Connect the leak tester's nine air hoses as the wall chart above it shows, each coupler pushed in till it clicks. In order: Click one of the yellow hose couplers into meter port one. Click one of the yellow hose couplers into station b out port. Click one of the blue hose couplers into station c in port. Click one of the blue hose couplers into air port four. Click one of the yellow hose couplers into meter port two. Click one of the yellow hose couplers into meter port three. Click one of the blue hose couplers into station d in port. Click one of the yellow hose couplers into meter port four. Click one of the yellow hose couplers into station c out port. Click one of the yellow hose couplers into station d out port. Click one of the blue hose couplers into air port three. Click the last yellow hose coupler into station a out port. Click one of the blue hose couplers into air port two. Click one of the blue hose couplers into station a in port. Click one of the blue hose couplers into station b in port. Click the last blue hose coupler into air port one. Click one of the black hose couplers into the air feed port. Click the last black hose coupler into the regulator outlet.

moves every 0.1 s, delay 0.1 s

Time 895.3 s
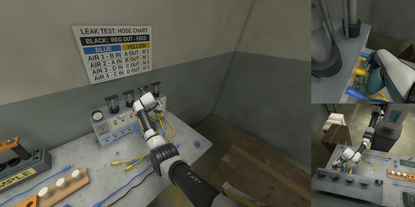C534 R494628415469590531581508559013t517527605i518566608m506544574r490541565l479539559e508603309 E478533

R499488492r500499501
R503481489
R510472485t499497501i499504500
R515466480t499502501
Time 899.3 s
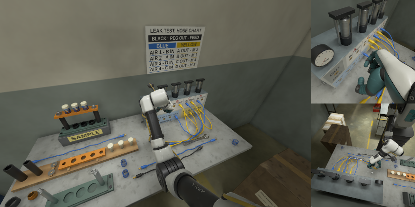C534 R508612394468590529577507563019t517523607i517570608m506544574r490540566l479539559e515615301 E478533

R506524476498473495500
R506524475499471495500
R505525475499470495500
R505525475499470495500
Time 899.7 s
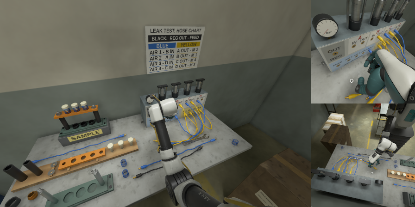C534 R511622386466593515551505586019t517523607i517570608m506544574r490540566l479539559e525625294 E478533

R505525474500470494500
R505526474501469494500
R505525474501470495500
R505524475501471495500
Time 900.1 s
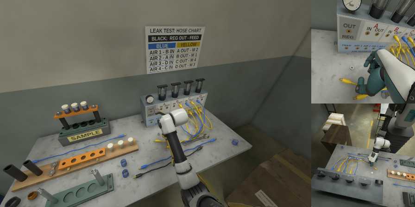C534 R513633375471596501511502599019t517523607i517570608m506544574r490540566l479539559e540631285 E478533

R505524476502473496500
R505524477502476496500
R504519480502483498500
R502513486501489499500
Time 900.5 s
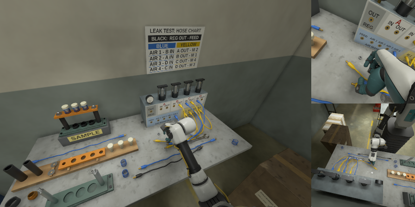C534 R515644366479598494473501596019t517523607i517570608m506544574r490540566l479539559e555633278 E478533

R500506492
hold
hold
hold
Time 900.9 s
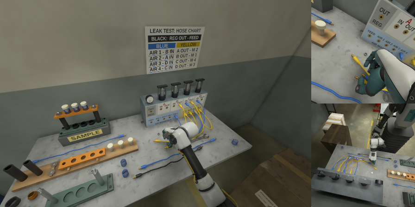C534 R516648362480598493464500593019t517523607i517570608m506544574r490540566l479539559e560633274 E478533

hold
hold
R500499500
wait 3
R499507500
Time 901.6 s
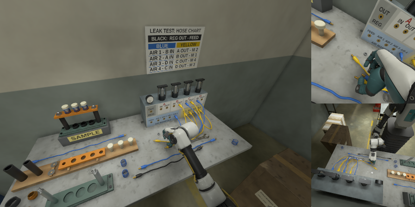C534 R516648362480598492464500593019t517523607i517570608m506544574r490540566l479539559e560633274 E478533

R499517500
R499527499
R499530499
R499528499
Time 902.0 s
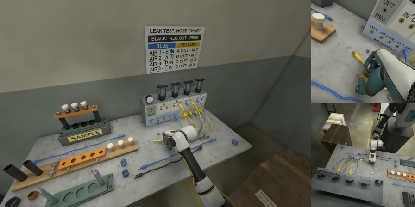C534 R516656362480598492464500593019t517523607i517570608m506544574r490540566l479539559e559634272 E478533

R499524498
R501515495
R503508491
R504502487
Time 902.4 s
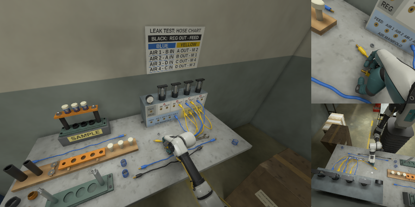C534 R517665361480598492464500593019t517523607i517570608m506544574r490540566l479539559e558635268 E478533

R505500484
R506499483
R505498484
R503492488
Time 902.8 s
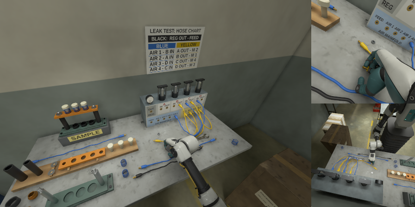C534 R519665355480598493464500593019t517524607i517570608m506544574r490540566l479539559e562636263 E478533

R503485494500499501500
R507478504497495505500
R513477513494490509500
R519478519492487513500
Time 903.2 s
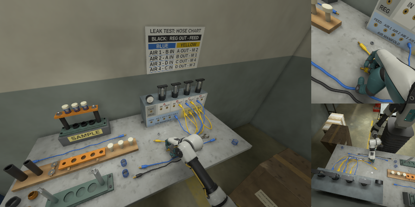C534 R522659355477597489460500592019t517524607i517570608m506544574r490540566l479539559e570633264 E478533

R522482521491485515500
R522483521491486516500
R520483519492487515500
R514486514494491511500
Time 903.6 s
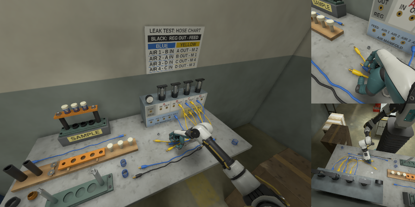C534 R529653362462588472443502582019t517524607i517570608m506544574r490540566l479539559e588617279 E478533

R507491507497495506500
hold
R500498499
hold
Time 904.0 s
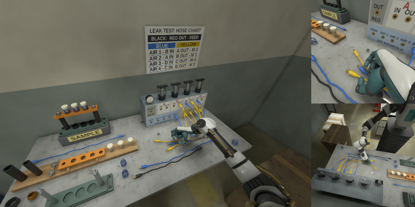C534 R532650364458584466437500578019t517524607i517570608m506544574r490540566l479539559e589612285 E478533

R499500499
R496505496501503499500
R492512493503505497500
R488520489504508495500
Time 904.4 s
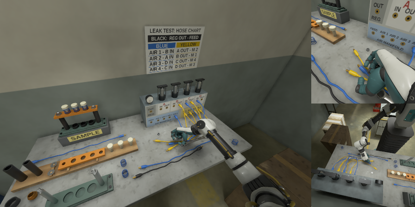C534 R531652363458585467439500579019t517524607i517570608m506544574r490540566l479539559e589613284 E478533

R485524487504509494500
R486524488503508495500
R489519491502505497500
R494513494
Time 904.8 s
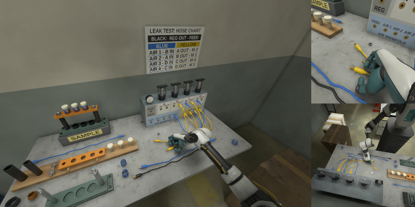C534 R527661360461589476448500585019t517524607i517570608m506544574r490540566l479539559e586620276 E478533

R498506496
R502504495
R503505494
R502506495
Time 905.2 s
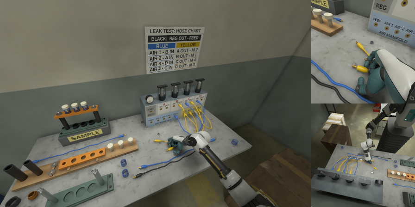C534 R526663358460589478449499586018t517524607i517569607m506544574r490540566l479539559e584622274 E478533

R501507498i499502501
hold
R499501499
Rt499501499i500500499r500501500
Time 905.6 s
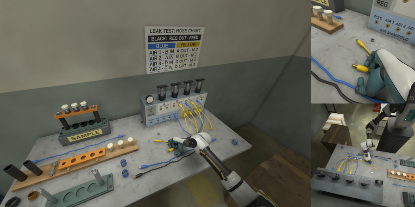C534 R527665357461589477449500586020t518523607i517571608m506544574r490540566l479539559e585622272 E478533

R499501499
Rt500506500i501495500
Rt500505500
Ri501495500
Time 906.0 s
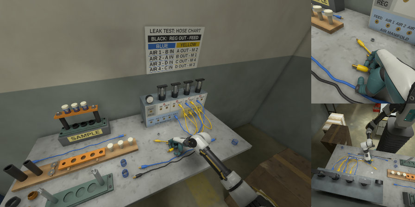C534 R527665357461589476449500586018t518524607i517568608m506544574r490541566l479539559e585622272 E478533

Rt499500499i500495500
R498501500t499500499i500499499
Rt500508497i501494497m500500499r500500499l500500499
Rt501518494i503486492m500500497r500500497l500500498
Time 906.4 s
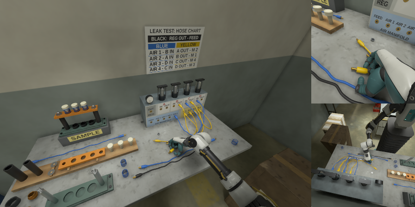C534 R527665357461589476449501586016t518524606i518564607m506544574r490541566l479539559e585622272 E478533

Rt502526488i504479487m500500497l500500497
Rt503524489i504481489m500500497r500500497l501500497
Rt502522489m500500497r500500497
Rt502522488i504480488m500500497l501501498
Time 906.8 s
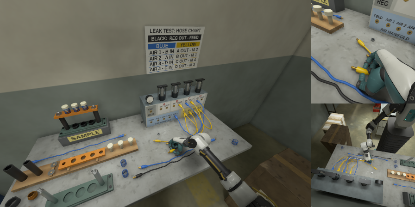C534 R526666357461589477449500586003t519533605i519559606m506544570r490540562l479539556e584623272 E478533

Rt502522487i505479486m500500497r500500497l500501498
Rt502521486i505478485m500500497l500500498
Rm500500497r500501497l500500498
hold
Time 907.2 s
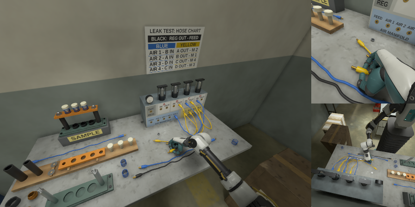C534 R527665357461589477449500586002t519535605i518559607m506544566r490540559l479540553e585622272 E478533

Rm500501497l500501498
R499498499r499501498
R499495499
R501489499
R504481499500500499500
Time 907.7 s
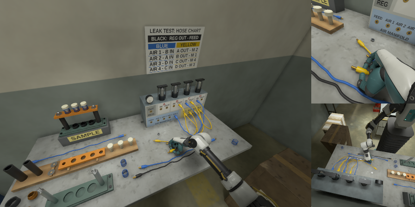C534 R527665357461589477449500586002t519535605i518559607m507545563r490542556l478541551e585622272 E478533

R514476499499500498500
R528476498497499497500
R540478498495498496500
R547480499494497495500
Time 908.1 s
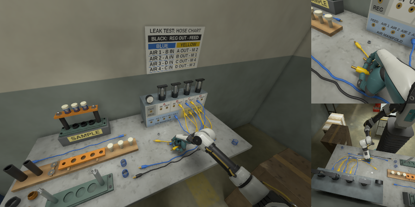C534 R533657357463590475449503586002t519535605i518559607m507545563r490542556l478541551e595614274 E478533

R548478502493495496500
R547472507492494498500
R544466511491494500500
R542463514492494502500
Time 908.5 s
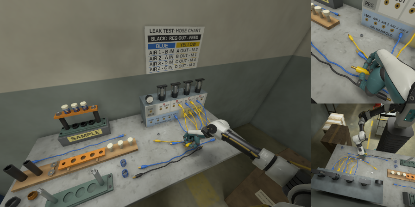C534 R552649357470589465444513582002t519535605i518559607m507545563r490542556l478541551e608591280 E478533

R539461514493494502500
R537459512495496503500
R529457509497498502500
R519453505499499501500
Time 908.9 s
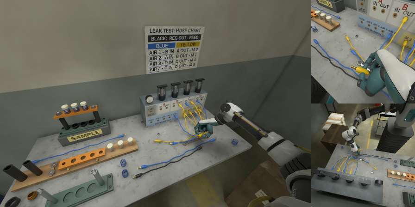C534 R568633363470584454438519576002t519535605i518559607m507545563r490542556l478541551e607584287 E478533

R508456501
R502466499
R499479499
R499490499
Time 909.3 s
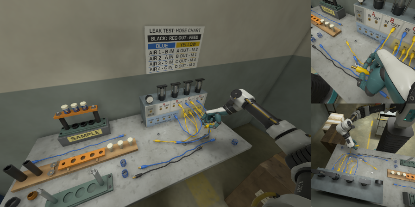C534 R573617364470583454437519575002t519535605i518559607m507545563r490542556l478541551e609575290 E478533

hold
hold
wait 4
R498498498
hold
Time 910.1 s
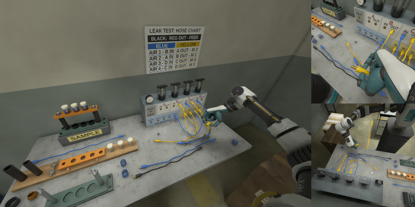C534 R573615364470583453437519575002t519535605i518559607m507545563r490542556l478541551e609575290 E478533

hold
hold
B502497500
B506486500
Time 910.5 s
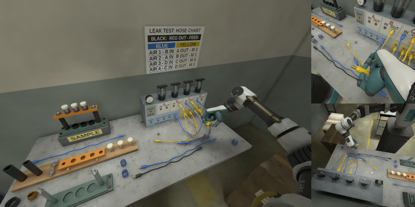C534 R573615364469583453437519575002t519535605i518559607m507545563r490542556l478541551e609574289 E478533

B512472500
B517460501
R504503505 B521452501
B523449501
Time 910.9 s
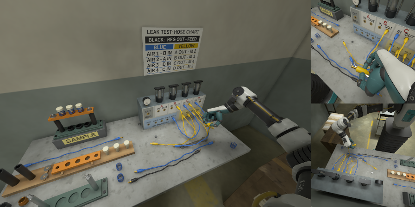C534 R575614365470583454437519575002t519535605i518559607m507545563r490542556l478541551e611575292 E478533

B522451500
B518459500
B512470501
B506486501
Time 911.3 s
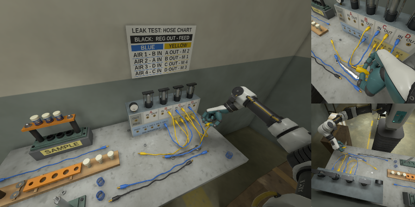C534 R573616364469583453437519575002t519535605i518559607m507545563r490542556l478541551e608574288 E478533

hold
hold
Ri505478483r500501500l500501500
hold
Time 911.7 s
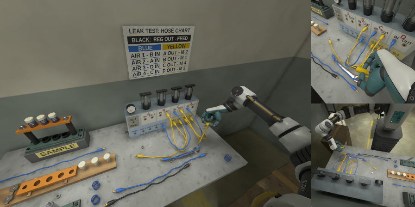C534 R572614364470583453437519575002t519535605i518559607m507545563r490542556l478541551e610573289 E478533

hold
hold
hold
hold
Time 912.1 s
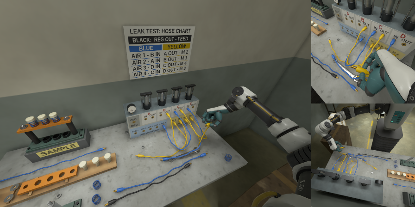C534 R573615364469583453437519575002t519535605i519559607m507545563r490543556l478542551e609574289 E478533

hold
hold
R500498501499503498500
R501498505498508495500
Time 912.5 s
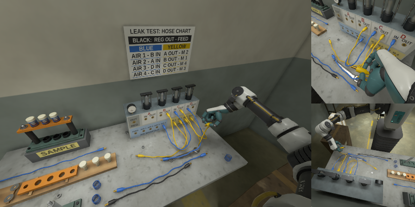C534 R573615364470583453437519575002t519535605i519559607m507545563r490543556l478542551e609574290 E478533

R501497510496515491500
R502496515494521488500
R502496517494525487500
R503496518495527488500
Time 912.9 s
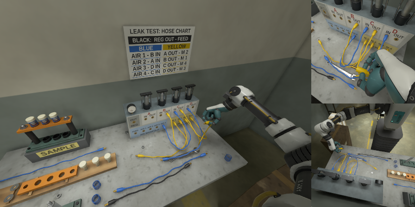C534 R574614368470584454454529584002t519535605i519559607m507545563r490543556l478542551e608577291 E478533

R503497517497527488500
R503497516498527489500
R503496515499528491500
R503496516501529492500
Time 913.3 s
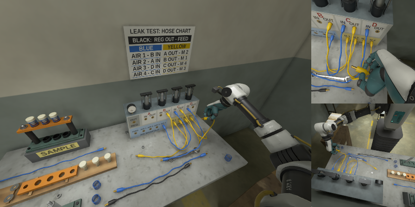C534 R576614376468586461494539592002t519535605i519559607m507545563r490543556l478542551e603583294 E478533

R503497516502529492500
R502496515504529493500
R502496515505529494500
R502496514506529494500
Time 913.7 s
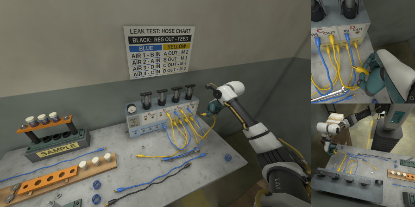C534 R577613383464591478535535587002t519535605i519559607m507545563r490543556l478542551e598590297 E478533

R501497514507529495500
R501497514508529496500
R502497514509529497500
R502498514510528497500
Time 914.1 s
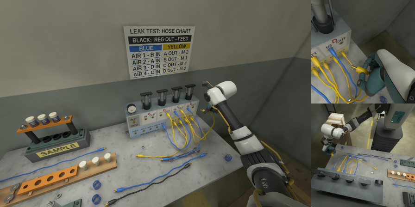C534 R578612390465594501569525568002t519535605i518559607m507545563r490543556l478542551e589598301 E478533

R501501514510526497500
R499505516510522498500
R495514519507516499500
R492522522504509499500
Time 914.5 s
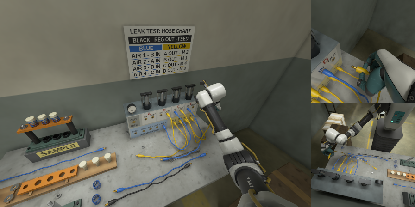C534 R579613398473593525590515542002t519535605i518559607m507545563r490543556l478542551e577605304 E478533

R491528522
R492528520
R492523517
R493516514
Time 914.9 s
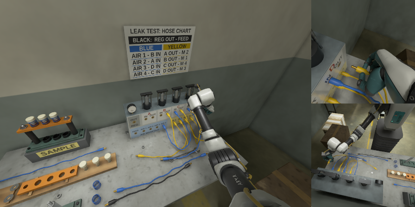C534 R576624407476592530593513535002t519535605i518559607m507545563r490543556l478542551e565608308 E478533

R495507510
R496502506
R498499503
hold
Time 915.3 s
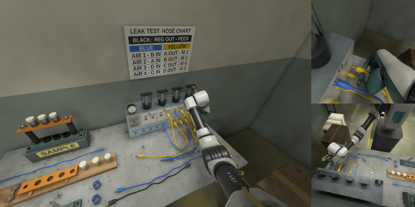C534 R574629412476592530593513535002t519535605i518559607m507545563r490543556l478542551e559607311 E478533

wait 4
R500497498
Rt501520487i505478482
hold
R500498499
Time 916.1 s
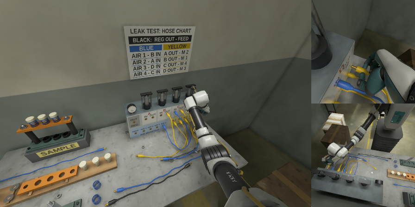C534 R574629412476592531593513535002t519535605i518559607m507545563r490543556l478542551e559607311 E478533

hold
hold
hold
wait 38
R498498501
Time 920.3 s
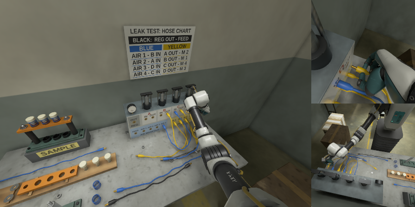C534 R574629413476592531593513535002t519535605i518559607m507545563r490543556l478542551e559607311 E478533

R496497504
R495497507
R495497507
R496497507500499500500
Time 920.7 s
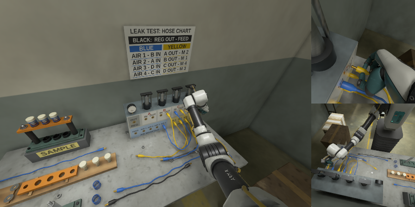C534 R573629415476592530593513535002t519535605i518559607m507545563r490543556l478542551e557606313 E478533

R498496505499498500500
R499496503
R499496502500499499500
R498497501
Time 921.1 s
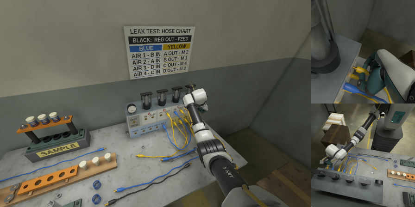C534 R573629417475592529592513536002t518535605i518559607m507545563r490543556l478542551e555603316 E478533

hold
hold
hold
R497497502503500501500
R495497504505500502500
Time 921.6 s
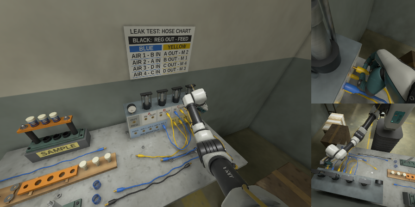C534 R573629417476593529592513537002t518535605i518559607m507545563r490543556l478542551e554603316 E478533

R494496507505500502500
R492496509
R490494510
R489495512t504520488i506477481
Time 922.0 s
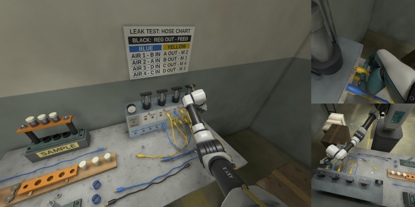C534 R571629419474591533592513536002t517535605i518559607m507545563r490543556l478542551e554603316 E478533

R489496511t504520486i505478484
hold
R491496506
R491496506
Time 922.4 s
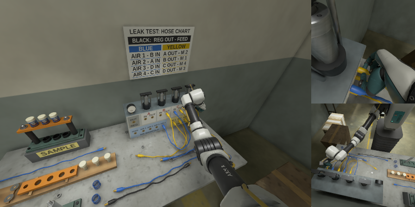C534 R570629421474591533592513536002t515536605i518560607m507545563r490543556l478542551e551602318 E478533

hold
hold
R493497503
R496497500
R500497497
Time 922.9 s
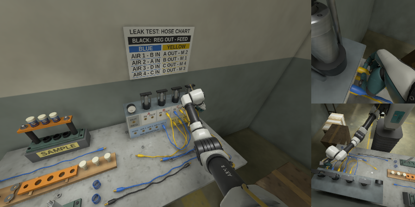C534 R570629421474591534592513536002t516536604i518560607m507545563r490543556l478542551e551602317 E478533

R502498494
hold
hold
R500497496
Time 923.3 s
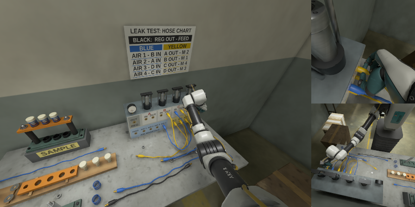C534 R572629419474590534592513537002t518536605i518560607m507545563r490543556l478542551e555604314 E478533

hold
hold
Rt501511495i502487493
Rt499500500i500499500
